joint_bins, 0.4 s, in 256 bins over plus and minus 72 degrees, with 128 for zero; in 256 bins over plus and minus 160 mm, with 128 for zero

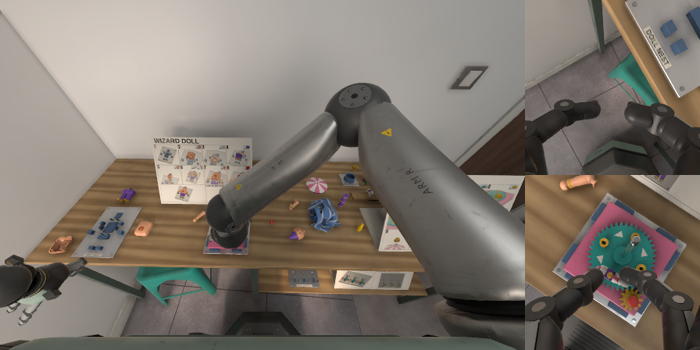R joints 105 -9 -117 114 -58 -30 -97, 422 135 110, 45 27 -85, 59 -80 6, 14, tips 0 -18 145, 23 93 137, 0 14 147, -23 93 136. L joints 103 122 -119 127 -62 -39 -129, 275 598 72, 26 36 -89, 82 -58 1, 20, tips 0 20 129, 23 -103 129, 0 -18 130, -23 -103 129. Torso joints 749. Base. Head 0 46. Camera 133 4 676, 69 0 -72, 0 -100 0

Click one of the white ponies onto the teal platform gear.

129 129 129 129 129 129 126 30 128 129 128 128 133 124 128 128 128 128 131 126 128 128 128 128 128 128 128 42 128 128 128 128 128 128 128 128 128 128 128 128 128 128 128 128 128 128
